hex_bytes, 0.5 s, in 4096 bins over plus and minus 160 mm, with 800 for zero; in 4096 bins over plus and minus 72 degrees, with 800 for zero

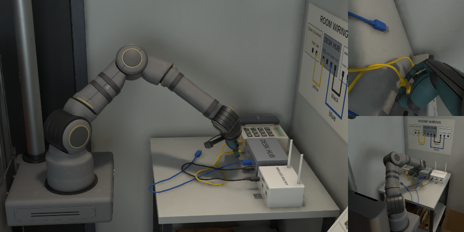R 217 737 1433, 41 91 6, -4 -5 100, 5, tips 15 27 90, 16 50 92, 5 37 53. Base. Camera 767, 1 39 92, 100 -2 0

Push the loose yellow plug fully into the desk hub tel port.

7AC803822800800800FFF800800800800800800800800800800800800
